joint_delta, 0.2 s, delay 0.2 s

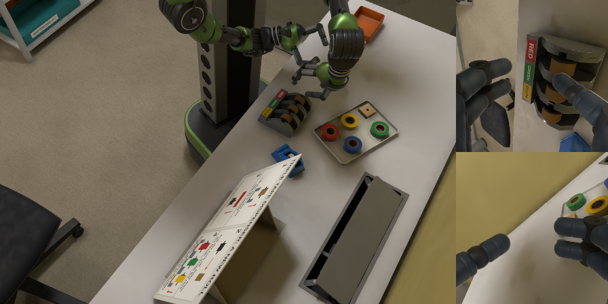R joints -86 -20 70 35 70 92, 289 46 143, 96 29 -2, 22 -77 -60, 38, tips 0 -28 129, 12 27 130, -12 27 130. L joints -39 8 86 -1 -93 -123, 336 -77 117, -60 -20 -78, 73 25 -63, 40, tips 0 29 146, 12 -28 146, -12 -28 146. Torso joints 726. Base. Camera 888 -790 1127, -42 33 -85, 61 79 0

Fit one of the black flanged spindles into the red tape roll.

R500501499499501500499t500500500i500500500m500500500 L504523374500603492501t500500500i500500500m500500500
